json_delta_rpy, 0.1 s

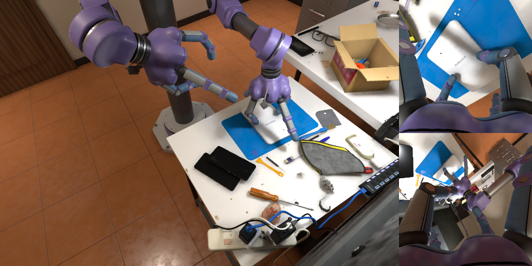R 643 -22 308, -15 74 -65, -15 63 76, 60, tips 0 -40 179, 143 0 161, 0 40 179, -146 0 158. L 678 198 39, 12 2 -99, 7 -100 -1, 76, tips 0 47 179, 145 0 159, 0 -48 180, -138 0 164. Camera 1114 -172 689, -58 14 -80, 36 93 -10

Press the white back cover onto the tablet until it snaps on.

{"left": {"position": {"x": -0.2, "y": 0.4, "z": -1.5}, "grip": 0.38}}
